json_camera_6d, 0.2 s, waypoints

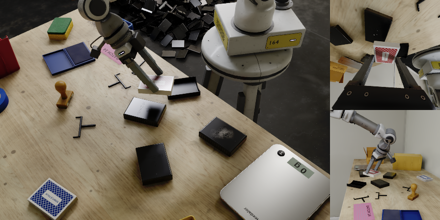R -24 -82 933, 58 65 49, 15 -68 72, 62. Camera 725, -4 -68 -74
{"arm": {"position": [-0.024, -0.082, 0.933], "rotation": [-0.801, 0.346, 0.489, 0.146, -0.679, 0.719], "gripper": 0.062}}

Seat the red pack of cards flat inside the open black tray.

{"arm": {"position": [0.007, -0.100, 0.953], "rotation": [-0.804, 0.450, 0.388, -0.024, -0.676, 0.736], "gripper": 0.058}}
